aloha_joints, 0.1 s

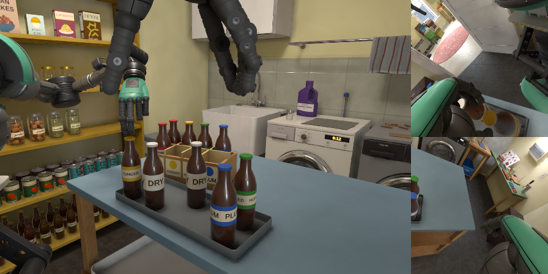R joints 122 83 -81 124 -91 91 -139, 400 -300 356, 0 0 -100, 100 0 0, 96, tips 15 -12 123, 21 106 124, 4 106 125, -13 107 122, -28 104 102. L joints 45 69 -27 122 113 -88 -47, 346 198 206, 1 0 -100, 10 99 0, 43, tips 15 -18 124, 23 -76 125, 6 -76 125, -10 -40 66, -22 -39 59. Torso joints 302. Base. Camera 359 -559 368, 25 94 -25, 97 -25 1
[0.786, 1.197, -0.469, 2.135, 1.968, -1.528, -0.828, 0.45, 0.015, -0.018, 0.124, 0.023, -0.076, 0.125, 0.006, -0.076, 0.125, -0.010, -0.040, 0.066, -0.022, -0.039, 0.059, 2.127, 1.452, -1.412, 2.169, -1.585, 1.583, -2.425, 1.00, 0.015, -0.012, 0.123, 0.021, 0.106, 0.124, 0.004, 0.106, 0.125, -0.013, 0.107, 0.122, -0.028, 0.104, 0.102, 0.302, 0.000, 0.000, 0.000]

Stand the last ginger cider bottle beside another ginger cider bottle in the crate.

[0.766, 1.206, -0.468, 2.140, 1.964, -1.513, -0.838, 0.45, 0.015, -0.018, 0.124, 0.023, -0.077, 0.125, 0.006, -0.075, 0.125, -0.010, -0.041, 0.066, -0.021, -0.039, 0.059, 2.127, 1.451, -1.412, 2.169, -1.585, 1.583, -2.425, 1.00, 0.015, -0.012, 0.123, 0.021, 0.106, 0.124, 0.004, 0.106, 0.125, -0.013, 0.107, 0.122, -0.028, 0.104, 0.102, 0.302, 0.000, 0.000, 0.000]
